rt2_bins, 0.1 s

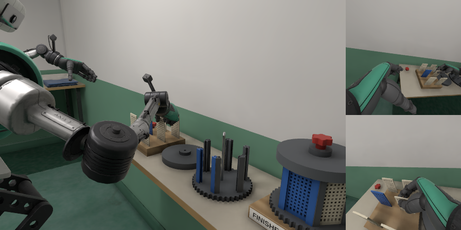R 593 -150 120, 12 72 -69, 99 -16 0, 0, tips 15 39 124, 24 54 126, 6 54 125, -10 40 60, -21 40 54. L 473 242 262, -1 -76 -64, -100 0 2, 96, tips 15 12 123, 21 -106 124, 4 -106 125, -13 -107 122, -28 -104 102. Base. Camera -35 -868 413, 67 69 -28, 71 -70 -1

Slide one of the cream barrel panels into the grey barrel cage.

0 128 128 137 128 128 128 255 128 128 128 128 128 128 128 128 128 128 129 126 127 128 127 128 128 128 128 128 128 0 128 128 128 128 128 128 128 128 128 128 128 128 128 128 128 128 128 128
